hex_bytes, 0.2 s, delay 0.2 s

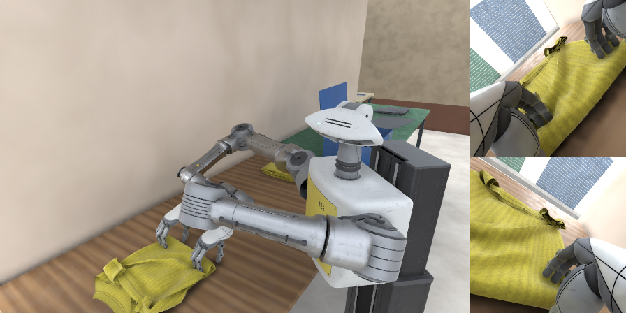R -246 719 963, -10 99 -7, -85 -12 -52, 60, tips 12 13 134, 25 89 135, 7 89 135, -11 89 132. L -110 719 848, -10 99 -7, 85 13 52, 60, tips 12 -13 134, 25 -89 135, 6 -89 135, -12 -89 131. Base. Camera 741, -1 36 93, 100 2 0

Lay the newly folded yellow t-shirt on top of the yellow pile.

8007FF8057F27FD7FE7158068138008007E88008087F18008007F07F88017FB80480080080071F8057E78008008188007FF81480180081A800800800800
